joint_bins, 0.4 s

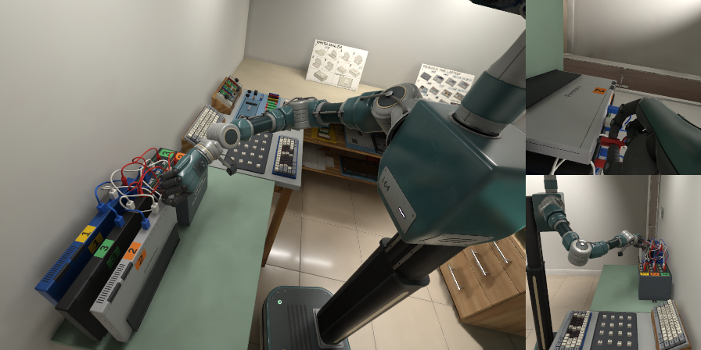R joints 37 51 -49 104 87 -25 -94, 604 -84 233, 84 20 -50, -16 98 13, 0, tips 16 35 106, 22 56 108, 7 45 63, -10 43 56, -22 42 51. Torso joints 793. Base. Camera 440 328 716, -14 -72 -68, -99 4 16

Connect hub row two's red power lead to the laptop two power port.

129 128 127 128 126 126 132 0 128 128 128 128 128 128 128 128 128 128 128 128 128 128 128 128 128 128 128
